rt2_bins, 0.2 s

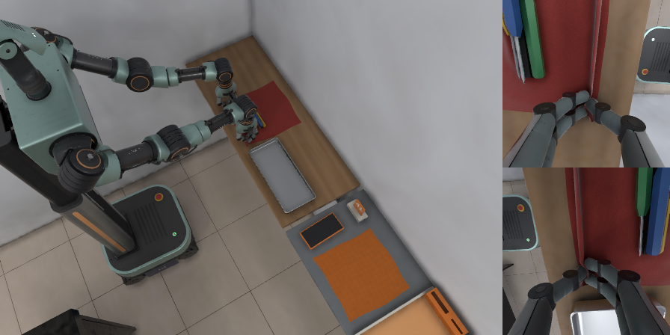R 620 -89 17, 0 0 -100, 100 1 0, 0, tips 0 -7 146, 12 5 147, -12 4 147. L 619 103 17, 1 0 -100, -100 -2 -1, 0, tips 0 8 146, 12 -4 147, -12 -4 147. Base. Camera 304 -854 1493, 17 39 -91, 90 -44 -3

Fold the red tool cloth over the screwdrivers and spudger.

0 128 128 128 128 128 128 255 128 128 128 128 128 128 128 128 128 128 128 128 128 128 128 255 128 128 128 128 128 128 128 128 128 128 128 128
